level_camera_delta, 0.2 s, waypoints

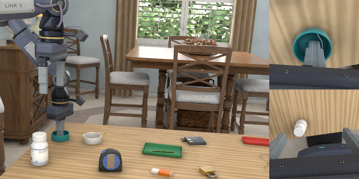R -222 187 917, 0 100 0, -14 0 -99, 110. L -266 442 1218, 0 100 0, -39 0 -92, 0. Camera 460, 1 20 98, 100 -5 0

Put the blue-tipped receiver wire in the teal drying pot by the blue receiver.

R500500500500500500500 L502495507
